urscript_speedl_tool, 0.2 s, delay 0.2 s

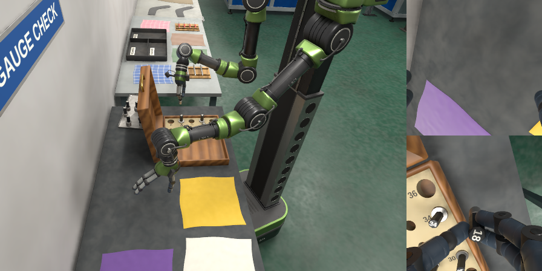R -61 870 1298, 0 100 1, 17 -1 99, 6, tips 0 -12 144, 12 10 146, -12 11 146. L -122 880 671, -43 88 -21, 78 48 39, 126, tips 0 75 145, 12 -74 147, -12 -74 147. Base. Camera 1015, 5 66 75, 100 -7 0

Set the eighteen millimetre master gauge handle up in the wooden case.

speedl(in_tool([-0.172, -0.091, 0.003, -0.04, 0.01, -0.04]), a=5) # right
rq_move(255) # right
set_thumb([0.000, 0.000, 0.000]) # right
set_index([0.000, 0.000, 0.000]) # right
set_middle([0.000, 0.000, 0.000]) # right
speedl(in_tool([0.000, 0.000, 0.000, 0.00, 0.00, 0.00]), a=5) # left
rq_move(0) # left
set_thumb([0.000, 0.000, 0.000]) # left
set_index([0.000, 0.000, 0.000]) # left
set_middle([0.000, 0.000, 0.000]) # left
set_base([0.000, 0.000, 0.00])
